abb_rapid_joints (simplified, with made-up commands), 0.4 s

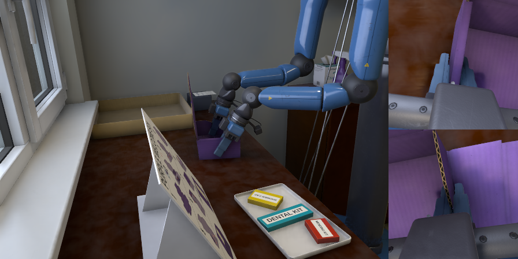R joints -16 1 90 -7 -69 17, 507 -118 19, 38 0 -92, 0 -100 0, 7. L joints -20 -4 94 -13 -59 24, 503 103 29, 54 0 -84, 0 -100 0, 15. Torso joints 718. Base. Camera 596 1161 503, -1 -94 -34, -100 3 -5
T_ROB_R: MoveAbsJ [-15.9,0.7,89.6,-6.5,-69.1,17.1], v10, fine, tool0;
T_ROB_R: g_MoveTo 7.1;
T_ROB_L: MoveAbsJ [-20.2,-4.4,93.6,-12.5,-58.8,23.5], v10, fine, tool0;
T_ROB_L: g_MoveTo 15.2;
Set_torso [718.2];
Set_base [0.0,0.0,0.0];

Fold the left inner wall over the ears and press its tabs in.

T_ROB_R: MoveAbsJ [-15.7,1.0,88.6,-6.2,-68.6,16.9], v10, fine, tool0;
T_ROB_R: g_MoveTo 7.4;
T_ROB_L: MoveAbsJ [-19.8,-3.9,90.9,-12.4,-56.6,23.5], v30, fine, tool0;
T_ROB_L: g_MoveTo 27.7;
Set_torso [717.0];
